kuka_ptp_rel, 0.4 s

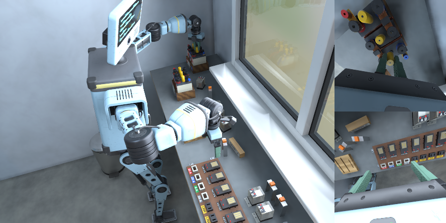R joints 1 108 8 119 106 -81 30, 332 -436 250, 0 1 -100, 0 -100 -1, 110. L joints 105 46 -107 41 -78 85 -141, 563 532 182, 0 0 -100, 71 -70 0, 19. Torso joints 512. Base. Camera 110 -1152 1113, 6 76 -65, 96 -21 -15

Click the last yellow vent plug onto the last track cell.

R: PTP_REL {A1 0.07, A2 -0.02, A3 -0.03, A4 0.04, A5 -0.01, A6 -0.03, A7 0.03}
L: PTP_REL {A1 -1.80, A2 0.07, A3 0.23, A4 0.55, A5 -0.12, A6 -2.26, A7 0.50}
L: GRIP(0.4)
